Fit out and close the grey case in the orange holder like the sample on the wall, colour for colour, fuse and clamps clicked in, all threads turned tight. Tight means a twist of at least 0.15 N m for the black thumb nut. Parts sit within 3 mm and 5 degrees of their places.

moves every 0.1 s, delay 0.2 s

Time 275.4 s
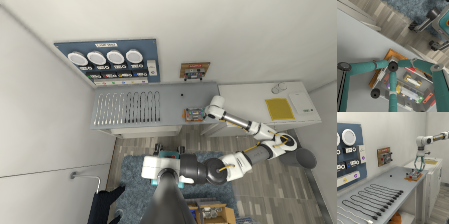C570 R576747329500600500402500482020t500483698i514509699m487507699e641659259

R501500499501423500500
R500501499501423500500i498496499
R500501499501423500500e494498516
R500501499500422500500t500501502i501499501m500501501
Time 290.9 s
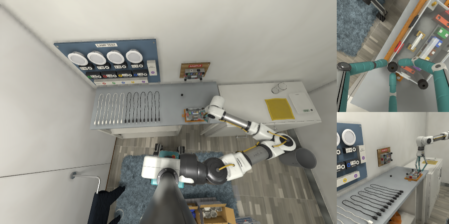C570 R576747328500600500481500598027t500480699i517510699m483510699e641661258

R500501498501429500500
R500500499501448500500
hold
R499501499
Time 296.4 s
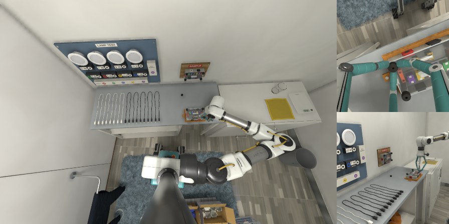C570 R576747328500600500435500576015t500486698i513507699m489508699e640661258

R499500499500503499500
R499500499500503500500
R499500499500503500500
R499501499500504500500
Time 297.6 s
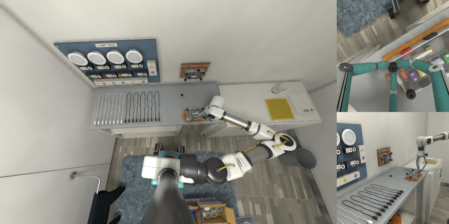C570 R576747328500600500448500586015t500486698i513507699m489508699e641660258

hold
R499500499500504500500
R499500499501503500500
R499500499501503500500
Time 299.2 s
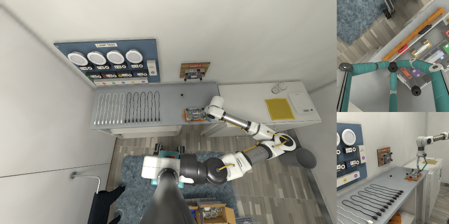C570 R576747328500600500465500594015t500486698i512507699m489508699e640661258

R499500499500508500500
R499500499500507500500
R498500498500498500500
hold
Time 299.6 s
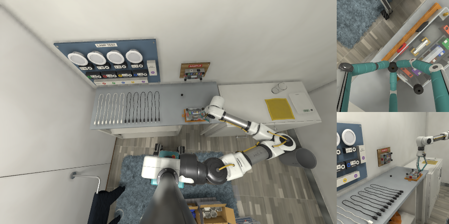C570 R576747328500600500473500596015t500486698i512507698m489508699e640661259

hold
hold
R499500499
R499500499500501500500
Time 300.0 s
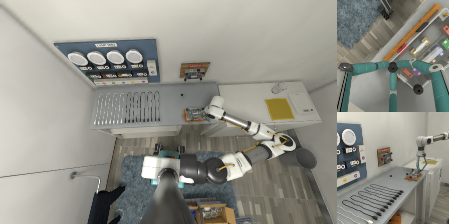C570 R576747328500600500471500596015t500486698i512508698m488508699e640661258

R499500499500502500500
R499500499500503500500
hold
hold
hold
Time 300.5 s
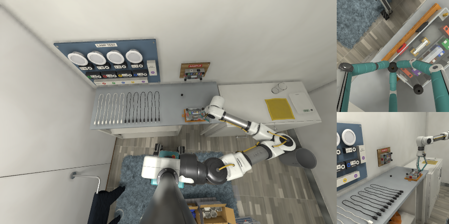C570 R576747328500600500472500596015t500486698i512508698m488507699e640661258

Rt501515495i476492490m520483490
Rt500506498i490498497m508493497
Rt500499500i500501500m499500500
R499501498t500499500i501501500m499500500
Rt500499500i501502500m498500500
Rt500498500i501501500m498500500
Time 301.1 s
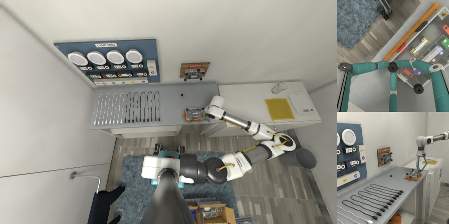C570 R576747328500600500473500596017t500485698i513507699m488508699e640661258

Rt500497500i503502500m497501500
hold
Ri503501500m497502500
Rt500498501i503501501m497501500
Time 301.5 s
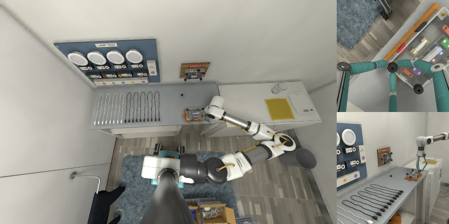C570 R576747328499600500473500596024t500481698i515510699m484510699e641661258

Rt500498501
Rt500498501
hold
Rt500499500i501500500
R499500499
R499498499
R499495499
R497490502500497500500
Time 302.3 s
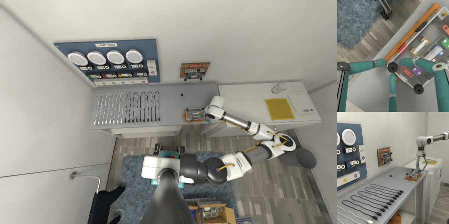C570 R576747328499600500473500596031t500478699i519511700m481511699e641661258

R493485507500492500500
R485485518501480500500
R477489529501468499500
R468494542501454499500e469500565
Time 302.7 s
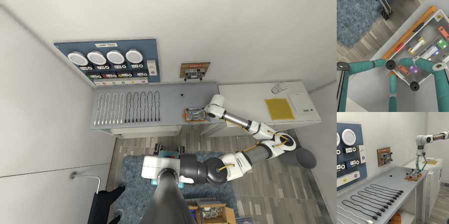C570 R575744330499600500469500595032t500478699i519511700m481511699e640660259

R460497552500443499500
R455499559500436500500
R452500561500433500500
R452500562501431500500e442502571
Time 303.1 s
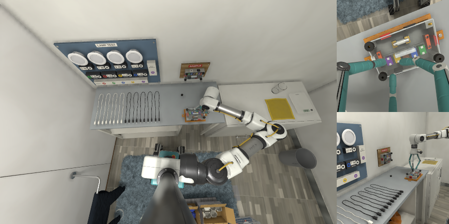C570 R565741344500600500425500566032t500478699i519511700m481511699e634659274

R451500562501430500500e437501567
R452500562501431500500e432502563
R452500561501432501500e429503558
R456502555501437501500e430505550
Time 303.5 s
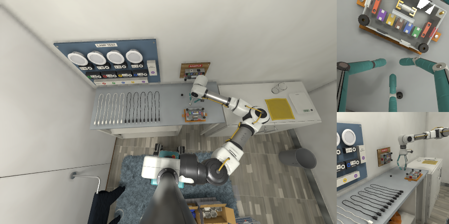C570 R550742365500600499400500494032t500478699i519511700m481511699e619659294

R462505548502445501500e434507542
R472510535502458500500
R481514523502471500500
R490513512501484500500
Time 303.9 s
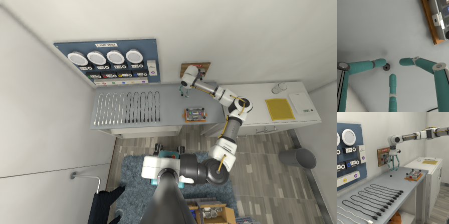C570 R536742383499600499427499432032t500478699i519511700m481511699e601658309

R496510504
hold
hold
hold
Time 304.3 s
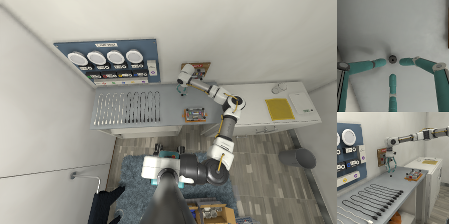C570 R532746387499600499441499419032t500478699i519511700m481511699e593660313

hold
R501505499
R501511498500499499500
R502518498
R502522498
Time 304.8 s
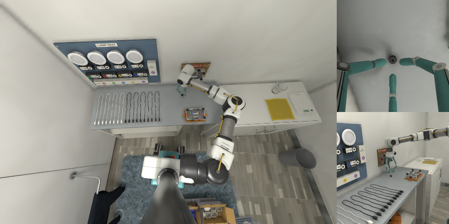C570 R532746388499600500441499419032t500478699i519511700m481511699e593661313

R502523498
R501522498501500500500t500503500i497499500m502499500
R500517498t500505500i495497500m504498500
R500512498t500505500
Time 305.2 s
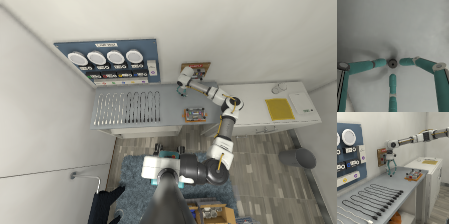C570 R533753387500600499442500419032t500478699i519511700m481511699e592664313

Rt500505500i495497500m504498500
Rt500505500i495497500m504498500
Rt500505500i495497500m504498500
Rt500503499i496498498m504498499
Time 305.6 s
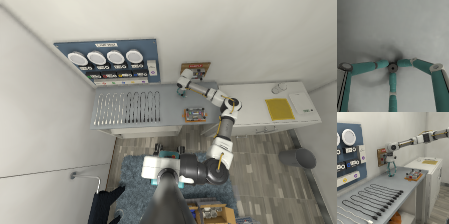C570 R533757387500600500442500419021t500483699i514508700m485509699e592667313

Rt500507497i490494495m510494496
Rt500512495i483490493m517490493
Rt500513495i483490493m518490493
Ri483490493m517490493
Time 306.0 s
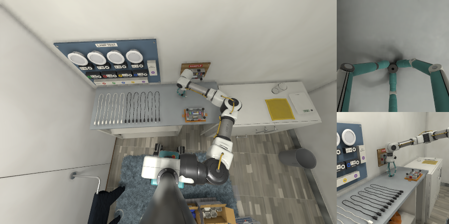C570 R533758387500600500442500419017t500486699i512507699m486508699e592667313

hold
R501499498
R501494498
R501487498
R501479494500496500500e487492507
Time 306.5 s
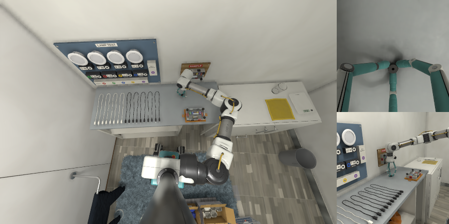C570 R533758387500600500442500419016t500487699i512507699m487508699e592667313

R502472487500491500500
R504467475500481500500
R507465461500470500500
R509469447500458500500
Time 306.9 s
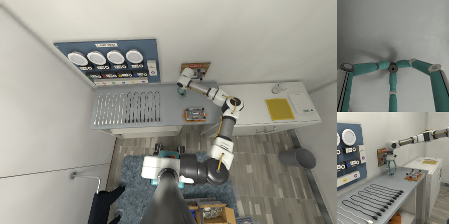C570 R533752386500600500445500416016t500487699i512507699m487508699e594663312

R511476434500448500500e529489482
R511484426500441500500
R512491421499438499500
R512497420499437499500
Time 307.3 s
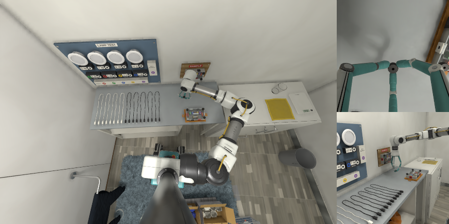C570 R535742372500600501484501401016t500487699i512507699m487508699e606658306

R512500421499437499500
R511503427499442500500e523501476
R510506436499449500500
R507509451499461500500
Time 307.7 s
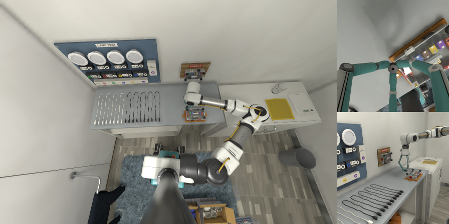C570 R539739346500600501552501415016t500487699i512507699m487508699e619656295

R505513466499473500500
R502513480499484500500
R501511489
R500507495
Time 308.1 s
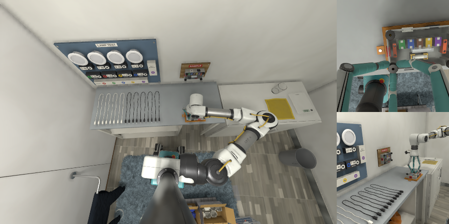C570 R542741329499600501587501450016t500487699i512507699m487508699e626657287

hold
hold
Rt500511496i483491493m518489492
hold
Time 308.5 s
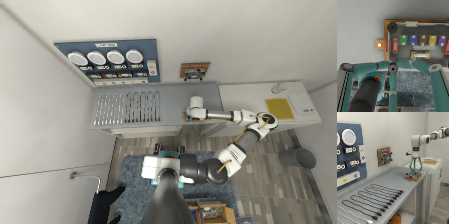C570 R542744327499600500590501456016t500487699i512507699m487508699e627658285

hold
R499501499
hold
R499502499
R499503499
R498504498
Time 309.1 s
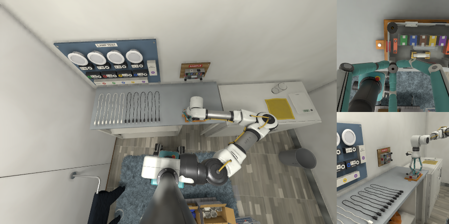C570 R542744327499600500590501456016t500486699i512507699m487508699e627658286

R498505498
R499506498
R500507499
R500507499
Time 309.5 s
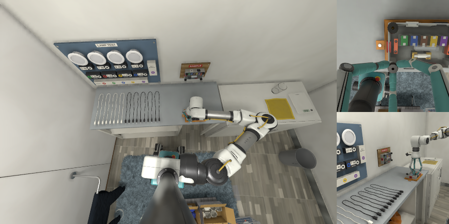C570 R542745327499600500590501456016t500486699i512507699m487508699e626659286

R500506499
R499505498
hold
Rm518491493
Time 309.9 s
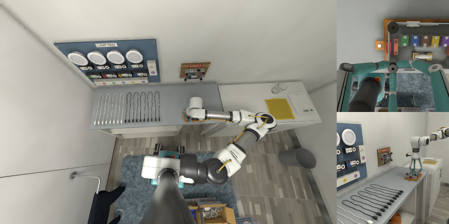C570 R542747327499600500590501456016t500486698i512507699m487508699e626660286

hold
hold
hold
hold
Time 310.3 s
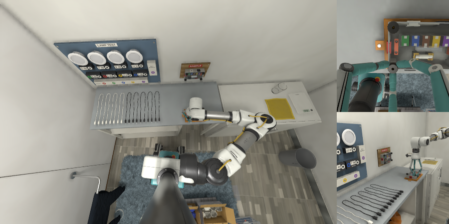C570 R542747327499600500590501456016t500486698i512508699m487508699e626660286

Rt500511497i484489494
hold
R500502499500513499500t500513496i481488492m521489491
R500502499500536499500t500514495i480488491
R500502499500558500500e493506507
R500502499500571500500m520487491
R500502499500576500500
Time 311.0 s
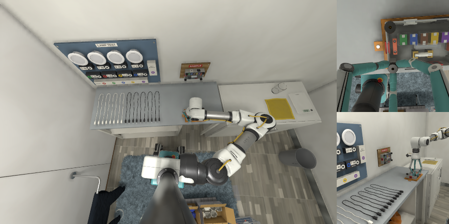C570 R542747327500600500583500444016t500486699i512506699m488508699e626661286

R500502499500577500500
R500502499500577500500i479490491
R500502498500577500500e494508506
R500502498500578500500
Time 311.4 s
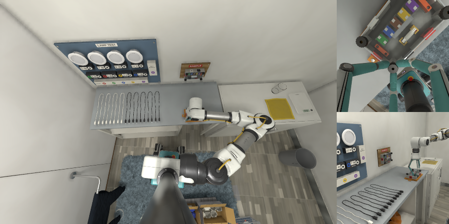C570 R542747327500600500516500401016t500486698i513506699m488509699e626663286

R500502498500578500500
R499502498500578500500
R499502498499577499500i478490491m519486491e494509507
R499502498499577500500
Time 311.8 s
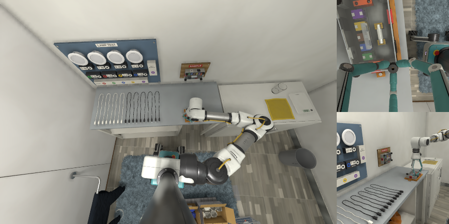C570 R542747326500600500434500425016t500486698i513506699m488508699e627666285

R499502499500577500500
R499502499500577500500
R499502499500578500500e492509507
R499502499500578500500
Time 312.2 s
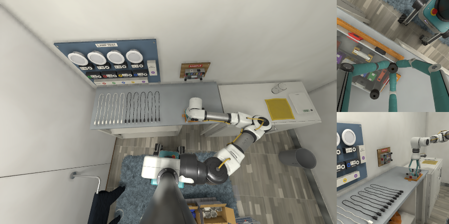C570 R542747326500600500400500503016t500486699i512507699m487507699e626668284

R499502499500578500500
R499502499500577500500
R499502499500577500500e493510506
R499502499500577500500
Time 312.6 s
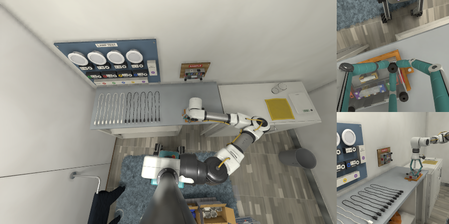C570 R542747326500600500438500579016t500486699i512507699m487507699e626671284

R499502499500578500500
R500502499500578500500e493510505
R500502499500578500500
R500502499500577500500t500507498i489495496m510494496
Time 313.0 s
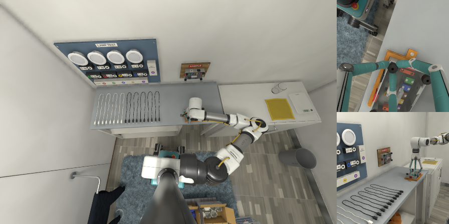C570 R542747326500600500521500598016t500486699i512507699m487507699e626674284

R500502499500577500500t500501500i499500500m500500501e493510505
R500502499500551500500t500499500i501500500m499500500
R500502499500505500500t500498500i501501500m499500500
R500502499500461500500i501501500m499500500
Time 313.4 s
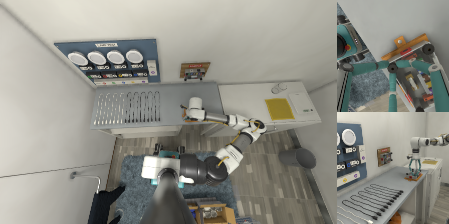C570 R542747327500600500589500546017t500485699i513507699m487508699e625677283

R500502499500436500500t500499500m499500500
R499501498500426500500e495491510
R499500498500424500500
R499500498501423500500
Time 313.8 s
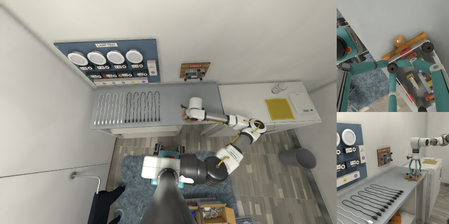C570 R542748327500600500580501560021t500483699i514508699m485508699e626677283

R499500498501423500500
R500500499500423500500i501500500e495491510
R500500499500422500500t500499500i502501500m500501500
R500499499500422500500
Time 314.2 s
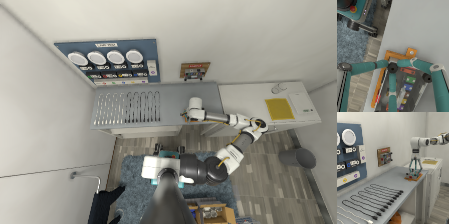C570 R542748326500600500506500600022t500483699i514508699m485508699e626674283

R499500498500423500500
R499500498500423499500m499500500e494491511
R499500499500423499500t500499500m499500500
R499500499500423500500
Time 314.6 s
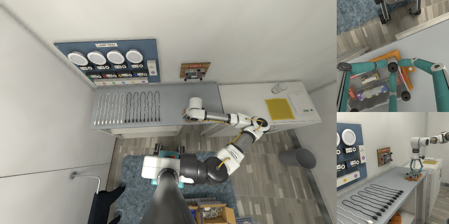C570 R542747326500600500427500568024t500482699i516509699m485509699e626671284

R499500499500423500500
R500501498500423500500e495493508
R500501499501422500500
R500501499501422500500
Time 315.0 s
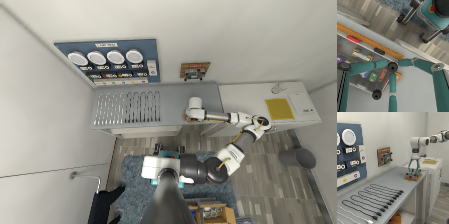C570 R542747326500600500401500488025t500481699i516509699m484509699e626668285

R499501498500423500500
R499501498500423500500e495491509
R499501498500423500500
R500501499501423500500
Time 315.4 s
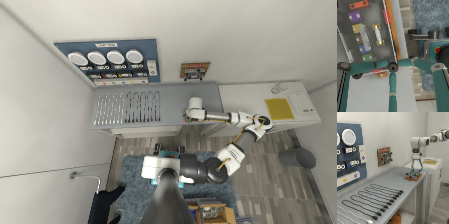C570 R542747327500600500446500416025t500481699i516509699m484509699e626666285

R500501499501423500500
R500501499500423500500t500504500i496498500m504498500
R499501499500422499500e494492510
R499501498500435500500i496498500
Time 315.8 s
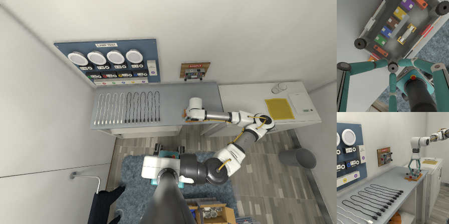C570 R542747326499600500530500405025t500481699i516509699m484509699e626663285

R499501498500459500500t500504500i499500500m500501500
R500501498500481500500t500503499i495497498m505498498
Rt500508497i488491495m513493495
Rt500514494i481487491m521488491
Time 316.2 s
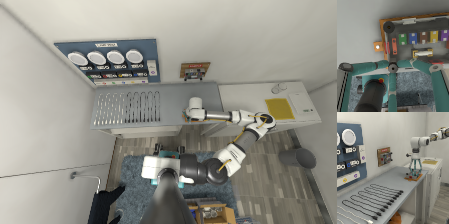C570 R542747326499600500587500451020t500484699i513509700m485508700e626660286

Rt500515494i480487491m522488491
R499500499500504500500t500514495i481488492m521489492
R499500499500524500500
R499500499500548500500
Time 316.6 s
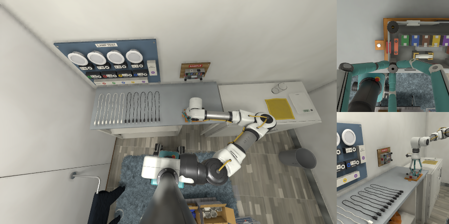C570 R542747326500600500589500455016t500486698i512508699m486507699e626660286

R500501498500566499500
R500501499500574499500e495508506
R500501499500576500500i479490492m518487492
R500501499500577500500
